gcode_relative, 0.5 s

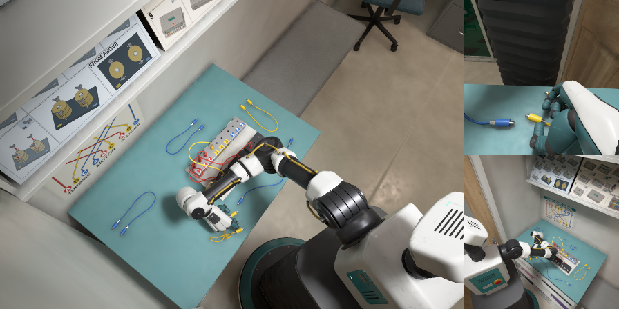R 169 -395 12, -53 -3 -85, -5 100 -1, 14, tips 17 26 106, 17 67 108, 6 44 74, -10 40 66, -22 39 59. Base. Camera 390 -174 1272, -26 -31 -91, -84 55 5

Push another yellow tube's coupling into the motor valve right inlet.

G91 G1 X-2.5 Y0.7 Z-14.2 A0.1 B-0.1 C-0.1 S14.3
